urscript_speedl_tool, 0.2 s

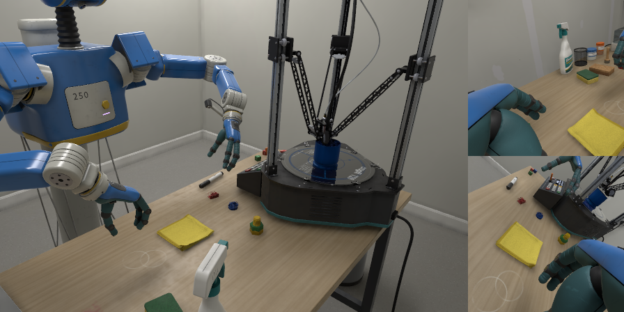R -250 501 693, 0 100 0, 80 0 59, 42, tips 15 18 124, 21 75 126, 4 76 125. L -42 469 1012, -45 84 -30, -49 5 87, 96, tips 15 12 123, 21 -105 124, 4 -106 125. Base. Camera 644, 1 41 91, 100 -2 0

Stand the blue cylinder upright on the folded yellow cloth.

speedl(in_tool([0.031, -0.116, -0.008, 0.00, -0.01, 0.19]), a=5) # right
rq_move(142) # right
set_thumb([0.000, 0.000, 0.000]) # right
set_index([0.000, 0.000, 0.000]) # right
set_middle([0.000, 0.000, 0.000]) # right
speedl(in_tool([-0.040, 0.016, -0.079, 0.44, 0.43, -0.64]), a=5) # left
rq_move(0) # left
set_thumb([0.000, 0.000, 0.000]) # left
set_index([0.000, 0.000, 0.000]) # left
set_middle([0.000, 0.000, 0.000]) # left
set_base([0.000, 0.000, 0.00])
